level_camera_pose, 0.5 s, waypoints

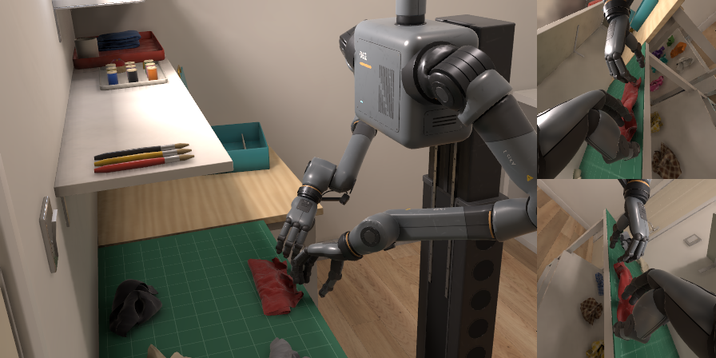R 21 762 1367, -37 92 -12, -24 -22 -95, 43, tips 17 17 124, 26 76 125, 6 76 125, -15 77 121. L 62 760 1202, -38 92 -9, 67 21 -71, 40, tips 17 -18 124, 26 -75 125, 6 -75 125, -15 -75 121. Base. Camera 1581, -2 38 93, 100 6 0
R505690592463592488476478405043t500500500i500500500m500500500r500500500 L515690551462592491567521429040t500500500i500500500m500500500r500500500 B500500500

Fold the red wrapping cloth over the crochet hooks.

R505683591472596492458480412057t500491500i501509500m500509500r499509500 L515682547468595498568521429040m500501500
